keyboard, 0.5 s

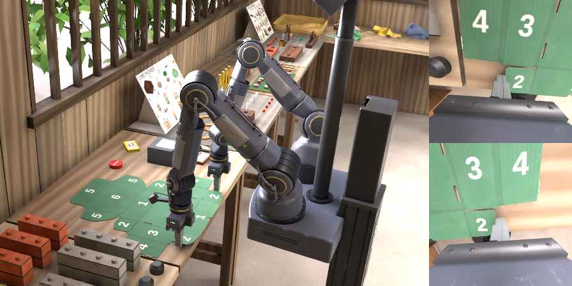R 66 1011 1767, 1 100 1, 32 -1 95, 0. L -57 1010 1406, 0 100 -1, 32 1 95, 0. Base. Camera 1030, 2 42 91, 100 -6 0

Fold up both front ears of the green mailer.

R> d11 w32 L> d11 r1 w32
